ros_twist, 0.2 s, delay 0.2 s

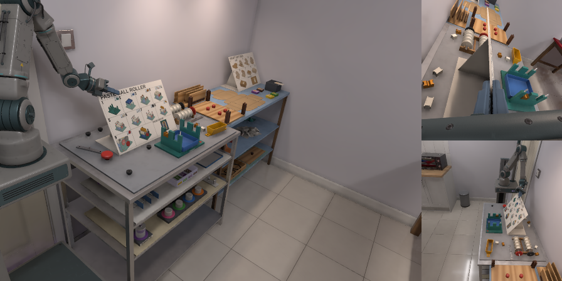R 571 119 269, 87 -24 -43, 1 -87 49, 3. Base. Camera -294 -1007 804, 74 47 -48, 58 -81 12

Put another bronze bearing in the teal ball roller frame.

twist: {linear: {x: 0.000, y: -0.004, z: -0.011}, angular: {x: 0.02, y: 0.03, z: 0.00}}
gripper: {position: 0.043}
cmd_vel: {linear: {x: 0.000, y: 0.000}, angular: {z: 0.00}}
